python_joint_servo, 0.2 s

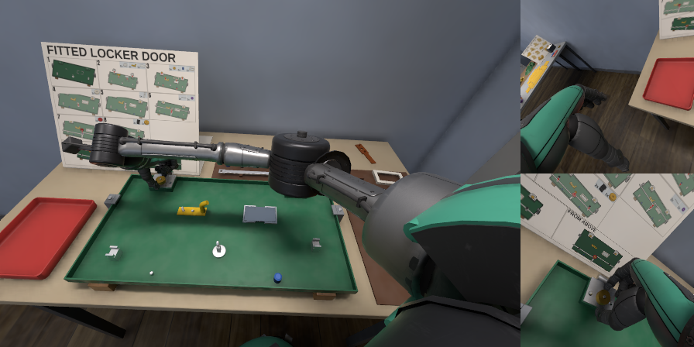R joints 74 10 -77 72 30 -95 94, 595 -20 64, 0 -1 -100, 81 -59 1, 18, tips 14 23 124, 15 70 126, 6 43 74, -10 40 66, -21 39 60. L joints 70 106 -49 131 78 -73 51, 399 399 260, 1 -1 -100, -94 -34 -1, 96, tips 15 12 123, 21 -106 124, 4 -106 125, -13 -107 122, -28 -104 102. Torso joints 266. Base. Head -30 40. Camera 118 -42 498, 60 -38 -70, -49 -87 5
right.servo_j([1.296, 0.166, -1.345, 1.264, 0.519, -1.666, 1.636])
right.gripper.move(0.018)
right.move_thumb(0.014, 0.023, 0.124)
right.move_index(0.015, 0.070, 0.126)
right.move_middle(0.006, 0.043, 0.074)
right.move_ring(-0.010, 0.040, 0.066)
right.move_little(-0.021, 0.039, 0.060)
left.servo_j([1.223, 1.846, -0.856, 2.283, 1.354, -1.268, 0.896])
left.gripper.move(0.096)
left.move_thumb(0.015, 0.012, 0.123)
left.move_index(0.021, -0.106, 0.124)
left.move_middle(0.004, -0.106, 0.125)
left.move_ring(-0.013, -0.107, 0.122)
left.move_little(-0.028, -0.104, 0.102)
torso.move(0.266)
base.move(0.000, 0.000, 0.000)
head.move(-0.518, 0.692)

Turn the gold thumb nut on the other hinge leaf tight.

right.servo_j([1.288, 0.235, -1.344, 1.349, 0.535, -1.579, 1.522])
right.move_thumb(0.014, 0.024, 0.124)
right.move_index(0.015, 0.069, 0.126)
right.move_middle(0.006, 0.043, 0.075)
right.move_ring(-0.010, 0.041, 0.066)
head.move(-0.517, 0.691)
